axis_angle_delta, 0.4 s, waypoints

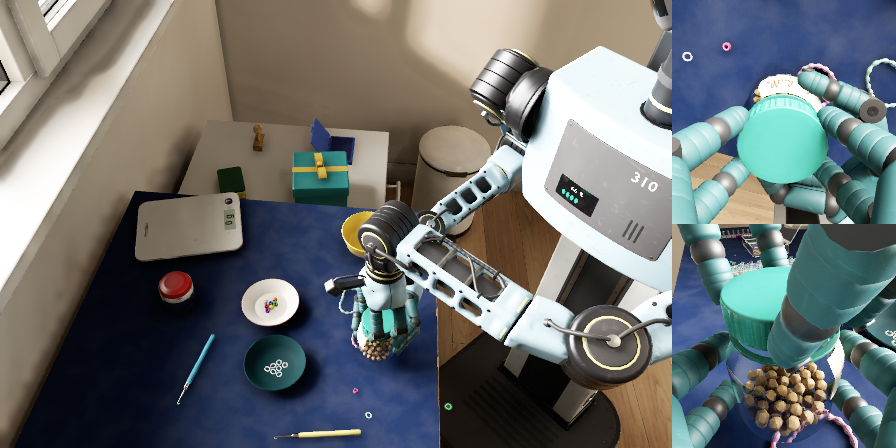R 397 -160 62, 87 41 -26, 42 -91 0, 60, tips 18 -37 131, 19 39 131, -19 38 131, -19 -38 131. L 399 -160 118, 0 0 -100, -45 -90 0, 40, tips 19 28 130, 19 -29 131, -19 -29 131, -19 27 131. Camera 802 208 945, -43 -52 -74, -77 63 1

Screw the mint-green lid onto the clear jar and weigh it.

right position: 0.0 0.0 0.1; rotation: 0.55 -0.83 -0.04 0.1; gripper: 4.5; thumb: 0.0 1.4 -0.2; index: 0.0 -2.3 -0.4; middle: 0.0 -2.2 -0.4; ring: 0.0 2.2 -0.4
left position: 0.0 0.0 -0.2; gripper: 2.6; thumb: -0.1 -1.3 -0.3; index: 0.1 2.0 -0.6; middle: 0.1 2.0 -0.6; ring: 0.1 -1.9 -0.6
